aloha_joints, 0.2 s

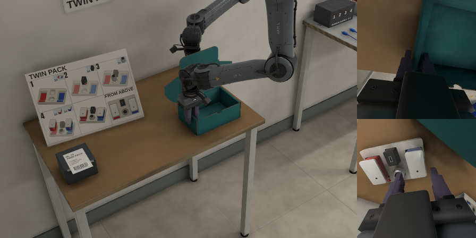R joints -14 16 -32 103 -34 -81 -88, 245 -98 107, 0 0 -100, 39 92 0, 56. L joints -10 12 -29 91 -22 -75 -15, 289 116 62, 0 0 -100, -92 -39 0, 23. Torso joints 681. Base. Camera 500 1561 1203, -9 -78 -62, -99 14 -5
[-0.179, 0.214, -0.505, 1.585, -0.379, -1.304, -0.266, 0.25, -0.246, 0.273, -0.554, 1.793, -0.600, -1.407, -1.545, 0.59, 0.681, 0.000, 0.000, 0.000]

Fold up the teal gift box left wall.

[-0.179, 0.214, -0.505, 1.585, -0.380, -1.304, -0.266, 0.00, -0.246, 0.273, -0.554, 1.793, -0.600, -1.407, -1.544, 0.59, 0.681, 0.000, 0.000, 0.000]
